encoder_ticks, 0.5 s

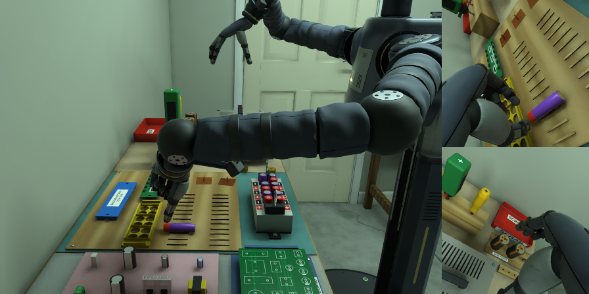R joints 100 47 -71 121 -107 98 -110, 485 -155 287, 0 0 -100, 100 0 0, 96, tips 15 -12 123, 21 106 124, 4 106 125, -13 107 122, -28 104 102. L joints 71 62 -77 69 122 -66 -97, 588 394 49, 28 1 -96, -7 100 -1, 12, tips 16 -28 125, 15 -67 125, 6 -43 74, -10 -40 66, -22 -39 59. Torso joints 689. Base. Camera 443 1026 430, 6 -93 -35, -100 -6 1
3184,2584,1236,3430,835,3161,800,96,15,-12,123,21,106,124,4,106,125,-13,107,122,-28,104,102,2851,2757,1173,2828,3433,1303,947,12,16,-28,125,15,-67,125,6,-43,74,-10,-40,66,-22,-39,59,689,0,0,2048

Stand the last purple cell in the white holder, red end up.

3184,2583,1236,3430,836,3161,800,96,15,-12,123,21,106,124,4,106,125,-13,107,122,-28,104,102,2850,2749,1172,2815,3427,1300,944,12,16,-28,125,15,-66,125,6,-43,74,-10,-40,66,-22,-39,59,689,0,0,2048
